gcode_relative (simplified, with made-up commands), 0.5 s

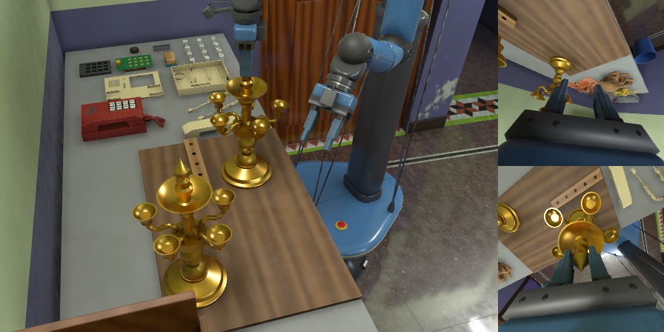R 537 209 358, 0 0 -100, -47 -88 0, 30. L 467 440 269, 57 33 -75, -50 87 0, 48. Base. Camera 978 1153 955, -32 -68 -66, -90 43 0

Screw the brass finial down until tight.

T1 G91 G1 X0.4 Y0.7 Z-0.2 A0.1 B-0.3 C-63.5 S1.4
